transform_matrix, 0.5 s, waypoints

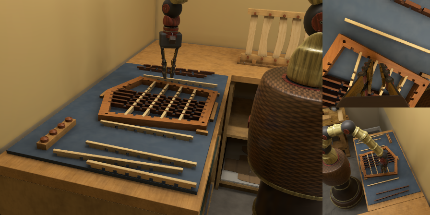R 580 -191 89, 0 1 -100, -89 -45 0, 19. Base. Camera 181 1062 537, 29 -86 -42, -94 -34 4
matrix: 0.449 -0.894 -0.001 0.580 -0.894 -0.449 0.010 -0.191 -0.009 -0.003 -1.000 0.089; gripper: 0.019
base: 0.000 0.000 0.000

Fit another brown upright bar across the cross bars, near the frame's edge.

matrix: -0.180 -0.984 0.003 0.602 -0.984 0.180 -0.002 -0.262 0.001 -0.003 -1.000 0.089
